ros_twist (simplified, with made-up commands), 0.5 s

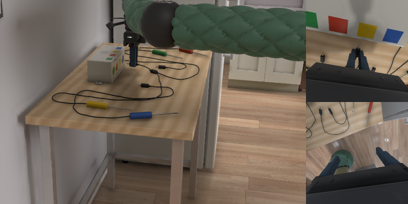R 581 -505 285, 0 0 -100, 0 -100 0, 110. L 848 -280 44, 0 0 -100, 8 -100 0, 11. Camera 307 1262 562, 27 -89 -38, -95 -30 2

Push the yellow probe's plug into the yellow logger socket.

right_twist: {linear: {x: -0.001, y: 0.000, z: 0.001}, angular: {x: 0.00, y: 0.00, z: 0.00}}
right_gripper: {position: 0.110}
left_twist: {linear: {x: 0.030, y: -0.002, z: -0.001}, angular: {x: 0.00, y: 0.00, z: 0.05}}
left_gripper: {position: 0.000}
